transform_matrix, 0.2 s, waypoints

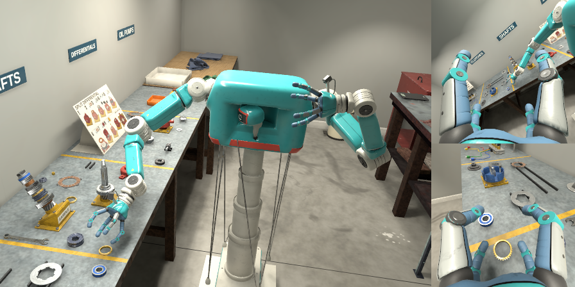R 617 -493 90, 84 -30 -45, -54 -55 -63, 84, tips 0 -49 123, 49 0 123, 0 49 123, -49 0 123. L 417 116 566, 2 -99 -14, -99 -4 12, 126, tips 0 73 123, 73 0 123, 0 -73 123, -73 0 123. Base. Camera 1588 1 957, -90 -11 -43, -15 99 6
right matrix: 0.060 -0.539 0.840 0.617 -0.776 -0.554 -0.300 -0.493 0.627 -0.634 -0.452 0.090; gripper: 0.084; thumb: 0.000 -0.049 0.123; index: 0.049 0.000 0.123; middle: 0.000 0.049 0.123; ring: -0.049 0.000 0.123
left matrix: 0.125 -0.992 0.022 0.417 -0.139 -0.039 -0.989 0.116 0.982 0.121 -0.143 0.566; gripper: 0.126; thumb: 0.000 0.073 0.123; index: 0.073 0.000 0.123; middle: 0.000 -0.073 0.123; ring: -0.073 0.000 0.123
base: 0.000 0.000 0.000

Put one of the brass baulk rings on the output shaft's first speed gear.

right matrix: 0.060 -0.539 0.840 0.617 -0.776 -0.554 -0.300 -0.492 0.627 -0.634 -0.452 0.065; gripper: 0.085; index: 0.050 0.000 0.123
left matrix: 0.125 -0.992 0.022 0.417 -0.139 -0.039 -0.989 0.116 0.982 0.120 -0.143 0.566
